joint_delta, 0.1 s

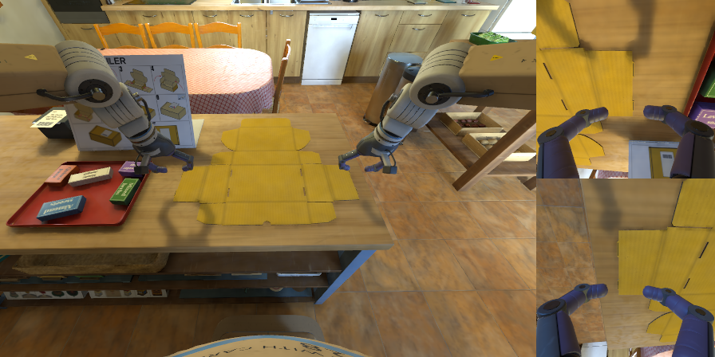R joints 114 28 -125 85 -56 13 59, 516 -257 58, 22 9 -97, -1 100 9, 45, tips 0 -31 130, 0 30 130. L joints 112 30 -120 84 -61 12 57, 511 268 59, 20 -8 -98, -1 100 -9, 45, tips 0 31 130, 0 -30 131. Torso joints 465. Base. Head 0 48. Camera 106 0 483, 66 0 -75, 0 -100 0

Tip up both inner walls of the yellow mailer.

R430498506474533450482501t500500501i500500500 L440497486482551456491501i500499500 B500500500
